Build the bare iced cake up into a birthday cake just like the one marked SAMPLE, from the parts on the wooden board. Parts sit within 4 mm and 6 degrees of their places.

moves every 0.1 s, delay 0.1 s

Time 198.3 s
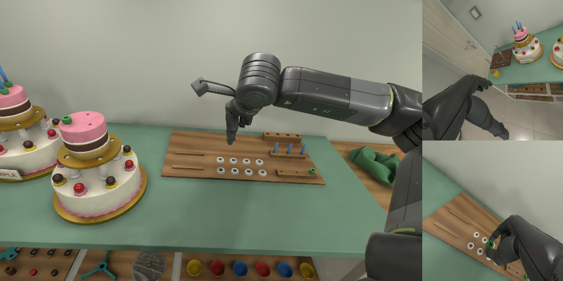C536 R512577363501600500495500600005t515532624i516559625m507544565r490542558l479541552e588532323 L366530257500600500557500418096t515512623i521394624m504394625r487393622l472396602e381527173 E465530

R433475493500486501500e450470513
R433475493500486501500e449473510
R433475493500486501500e446476507
R434475493500487501500e445481505
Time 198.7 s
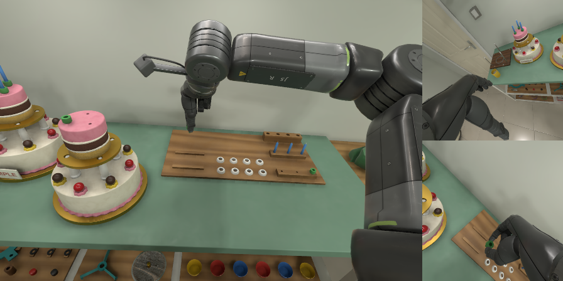C537 R485567360501600500476500597005t515532624i516559625m507544565r490542558l479541552e567521328 L366530257500600500557500418096t515512623i521394624m504394625r487393622l472396602e382527173 E465530

R434476493500488501500e443484502
R434475493501489501500e443486498
R434475493501489501500
R435477493501490501500
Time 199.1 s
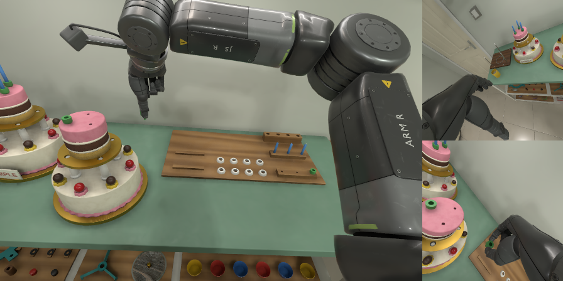C536 R458558358501600500460500592005t515532624i516559625m507544565r490542558l479541552e544515327 L366530257500600500557500418096t515512623i521394624m504394625r487393622l472396602e382527173 E465530

R437480494500492501500
R450490495500495500500
R470505497
R489512499501499501500
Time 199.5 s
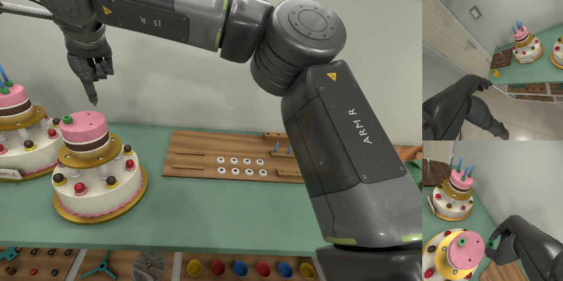C536 R435552355501600499451501587005t515532624i516559625m507544565r490542558l479541552e524516324 L366530257501600500557500418096t515512623i521394624m504394625r487393622l472396602e382527173 E465530

R499508501
hold
hold
hold
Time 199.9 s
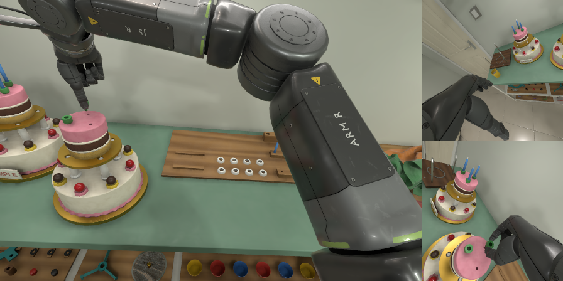C536 R433555355500600500451500587005t515532624i516559625m507544565r490542558l479541552e524517324 L367530257500600500557500418096t515512623i521394624m504394625r487393622l472396602e382527173 E465530

hold
hold
R503499500
R504499500
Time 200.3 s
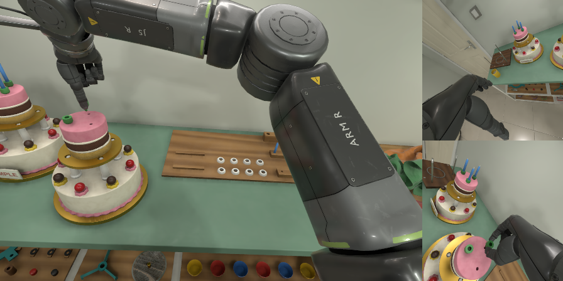C536 R433555355500600500451500587005t515532624i516559625m507544565r490542558l479541552e524517324 L367530257501600500557500418096t515512623i521394624m504394625r487393622l472396602e382527173 E465530

hold
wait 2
R502499500
R502500500
R502502500
